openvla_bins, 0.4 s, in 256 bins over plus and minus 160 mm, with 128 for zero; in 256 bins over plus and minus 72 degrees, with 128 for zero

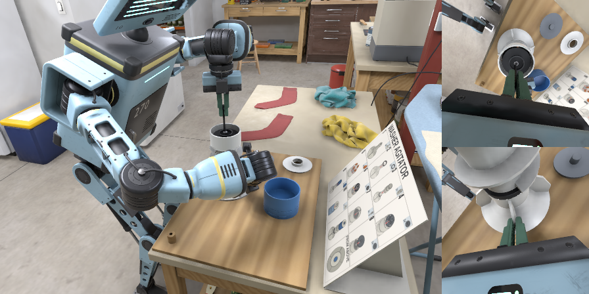R 55 124 1002, -25 34 91, 90 -26 35, 5. L 8 -109 944, 5 86 51, 100 -4 -3, 5. Camera 1443, -5 -86 -51

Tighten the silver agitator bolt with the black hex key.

128 128 128 128 128 128 0 129 127 128 124 54 84 0
